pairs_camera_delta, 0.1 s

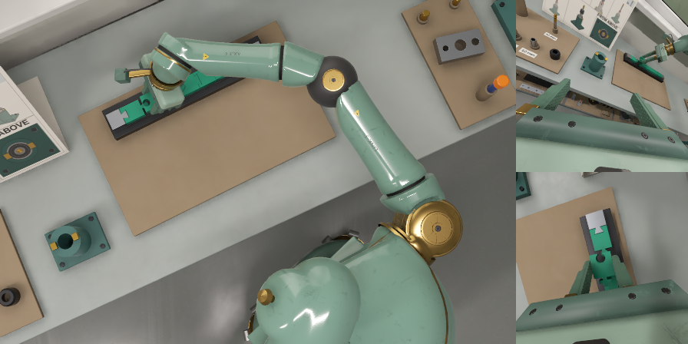R -226 -154 1309, -36 27 89, -40 -91 12, 36. L -305 349 1102, -27 -72 64, 83 -51 -22, 110. Base. Camera 1363, -1 -12 -99

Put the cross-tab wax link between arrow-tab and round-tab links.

R: position x=-6 y=-3 z=+7 rotation rx=-0.1 ry=-0.8 rz=-2.4 grip=-10 | L: position x=+0 y=+0 z=+0 rotation rx=+0.1 ry=+0.0 rz=+0.1 | base forward=+0 left=+0 turn_left=+0.0
